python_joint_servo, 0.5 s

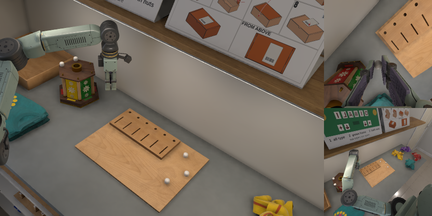R joints -47 107 82 85 73 99 3, 778 19 158, 0 -1 -100, -68 -73 1, 18. Torso joints 609. Base. Camera -28 -775 1025, 63 41 -66, 61 -79 9
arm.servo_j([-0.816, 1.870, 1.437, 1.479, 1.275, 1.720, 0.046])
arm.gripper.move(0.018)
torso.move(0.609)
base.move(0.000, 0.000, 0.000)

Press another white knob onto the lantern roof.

arm.servo_j([-0.841, 1.882, 1.443, 1.155, 1.330, 1.810, 0.551])
arm.gripper.move(0.008)
